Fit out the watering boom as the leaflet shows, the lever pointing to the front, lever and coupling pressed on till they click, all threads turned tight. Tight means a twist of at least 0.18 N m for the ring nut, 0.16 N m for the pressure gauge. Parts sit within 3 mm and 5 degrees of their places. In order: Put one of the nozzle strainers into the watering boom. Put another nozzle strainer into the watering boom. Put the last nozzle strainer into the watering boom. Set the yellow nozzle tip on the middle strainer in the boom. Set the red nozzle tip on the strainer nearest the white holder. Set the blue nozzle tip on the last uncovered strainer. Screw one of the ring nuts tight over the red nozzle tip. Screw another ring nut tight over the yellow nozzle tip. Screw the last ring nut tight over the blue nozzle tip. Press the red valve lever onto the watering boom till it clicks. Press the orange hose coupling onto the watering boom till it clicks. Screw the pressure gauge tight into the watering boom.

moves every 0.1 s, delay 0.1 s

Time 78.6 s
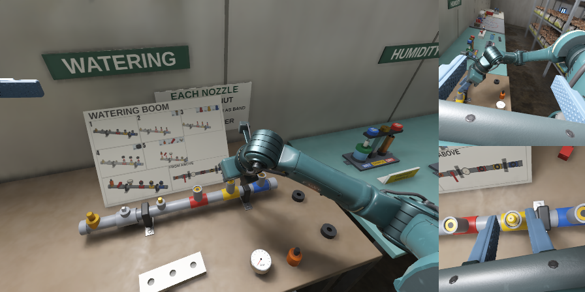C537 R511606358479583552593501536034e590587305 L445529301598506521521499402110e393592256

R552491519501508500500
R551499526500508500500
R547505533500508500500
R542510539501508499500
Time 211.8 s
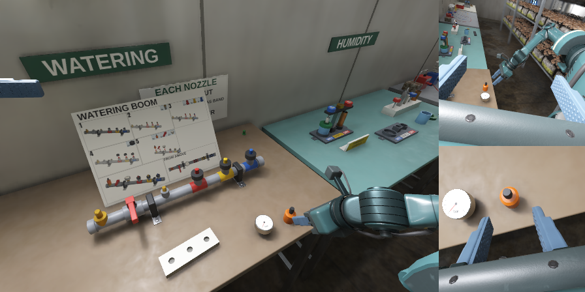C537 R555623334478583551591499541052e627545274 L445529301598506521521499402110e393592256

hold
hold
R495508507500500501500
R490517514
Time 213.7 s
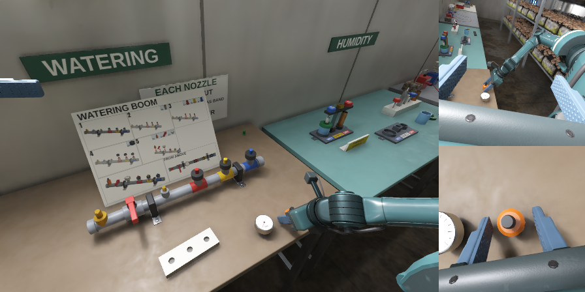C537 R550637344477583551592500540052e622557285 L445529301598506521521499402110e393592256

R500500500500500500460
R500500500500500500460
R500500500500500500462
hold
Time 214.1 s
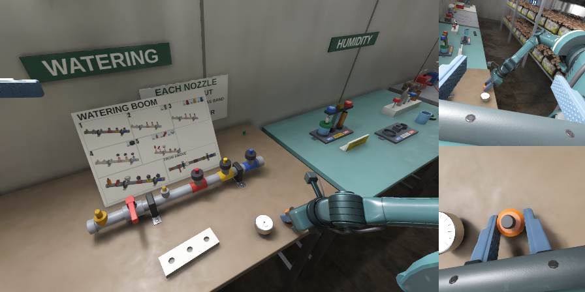C537 R550637344477583551592500540030e622557285 L445529301598506521521499402110e393592256

hold
R499494500500499500500
R499482500
R493470500500497500500
R483461499500495500500
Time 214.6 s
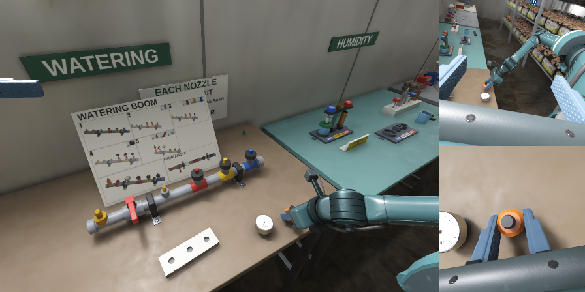C537 R550634344477583551591500541029e622555284 L445529301598506521521499402110e393592256

R471461497500494500500
R461465495500493500500e489505519
R453471494500493500500e483510529
R450476494500493500500
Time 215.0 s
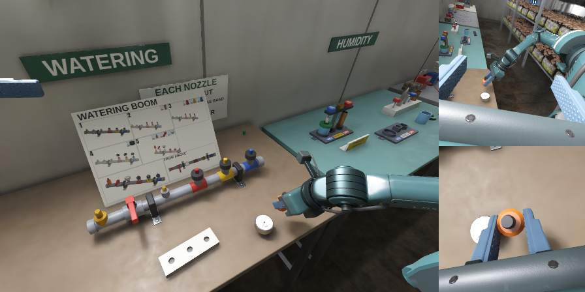C537 R539618343472583549587501549029e621555287 L445529301598506521521500402110e393592256

R447481493500493500500
R447484493500493500500
R446486494500493500500
R446488494500493500500e456511537
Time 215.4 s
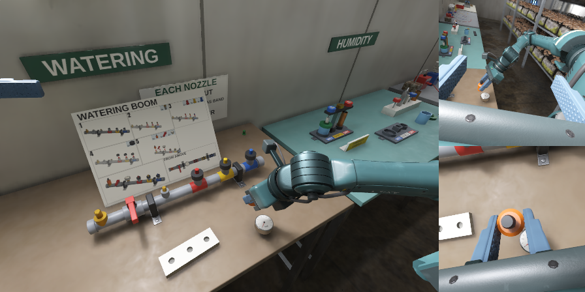C537 R517609340468583545582500557029e609561303 L445529301598506521521499402110e393592256

R445490493500493501500e452508534
R445492492500493501500e451506530
R445493492500493500500e448507526
R445494493501493500500e447507521
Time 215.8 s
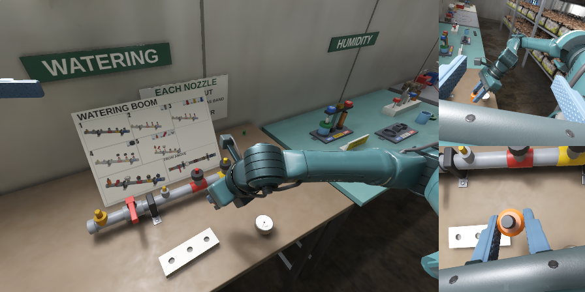C537 R491605336463583541575501566029e583566320 L445529301598506521521499402110e393592256

R445496493501492500500e448504517
R444497492500492500500
R444498492500493501500
R445500492500493501500
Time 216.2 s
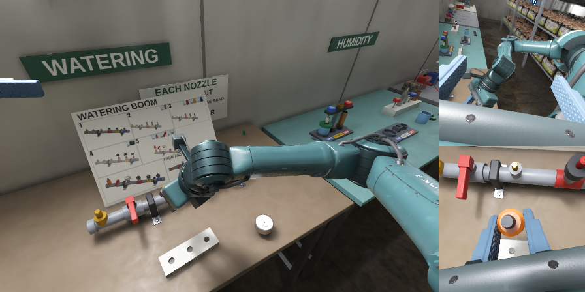C537 R471603333459583538568500573029e566567325 L445529301598506521521499402110e393592256

R446502493501493500500
R445503494500493500500
R447505495500493501500
R453508496500494501500
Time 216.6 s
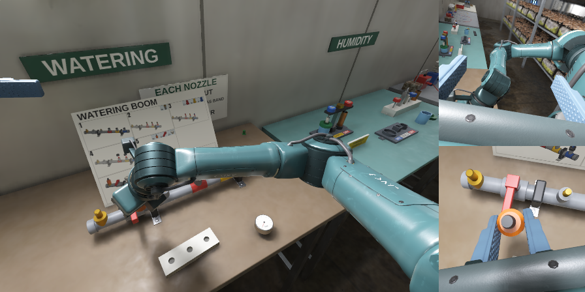C537 R447604330456583533560500580029e544568325 L445529301598506521521499402110e393592256

R462510498501495501500
R471512501501496501500
R482511502500497500500
R492506501
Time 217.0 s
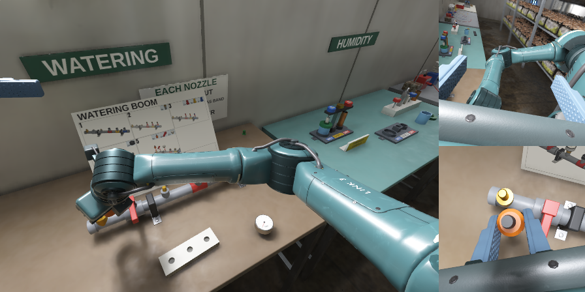C537 R430608329453583530554500584029e530569322 L445529301598506521521500402110e393592256

hold
hold
hold
R495500504
R488501506
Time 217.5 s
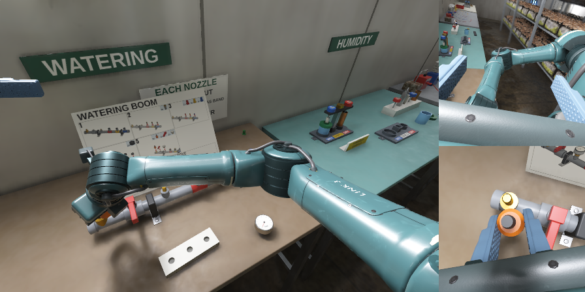C537 R428609329453583529553500585029e528569321 L445529301598506521521499402110e393592256

R483501508
R481502508
R485503507
R490505505
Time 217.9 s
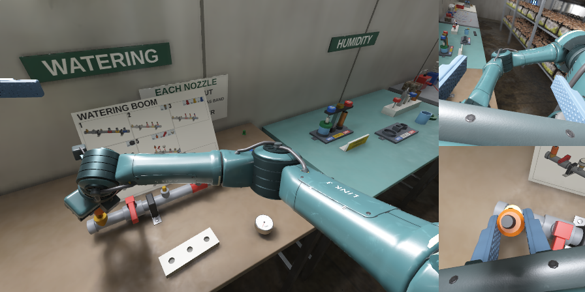C537 R422610332453583529553500585029e522569319 L445529301598506521521499402110e393592256

R495506503
R498507501
R500508500
R500509500
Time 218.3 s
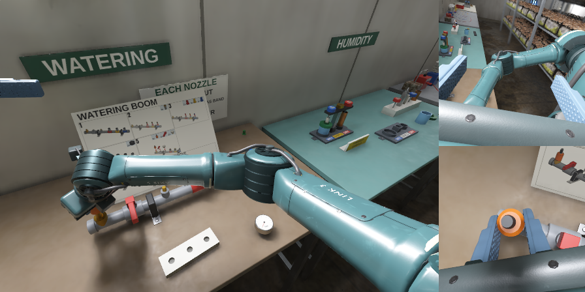C537 R419612334453583529553500585029e520569318 L445529301598506521521499402110e393592256

R500511500
R501512500
R501512500
R501515501
